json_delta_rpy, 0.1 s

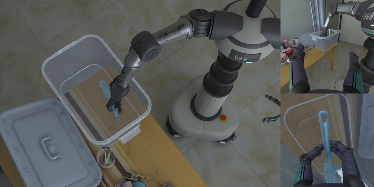R 295 -480 112, 15 -19 -97, 51 -83 24, 8, tips 0 -11 96, 8 9 96, -8 9 97. L 286 105 328, -8 -99 -7, -99 9 -11, 83, tips 0 50 96, 8 -49 97, -8 -49 97. Camera 818 -311 1611, -38 -4 -93, -14 99 2

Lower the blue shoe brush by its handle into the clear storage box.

{"right": {"position": {"x": -0.7, "y": -0.2, "z": -17.2}, "grip": 0.00}}
